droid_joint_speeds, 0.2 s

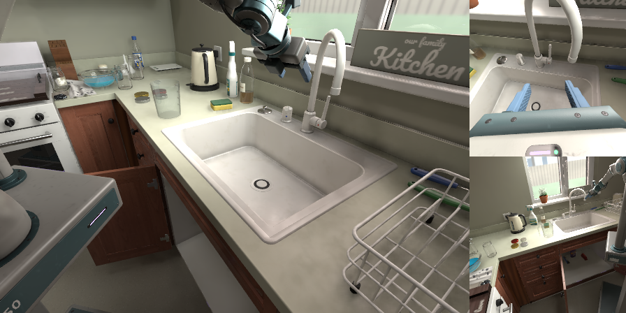R joints -59 29 -30 93 74 32 101, 567 465 1177, 39 67 -64, 87 -50 1, 64. Torso joints 582. Camera 541 -181 1318, -16 84 -52, 98 19 0

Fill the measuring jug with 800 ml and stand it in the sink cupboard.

[-0.25, 0.68, -0.61, -0.81, -0.58, 0.18, 1.43, 0.44, 0.002]
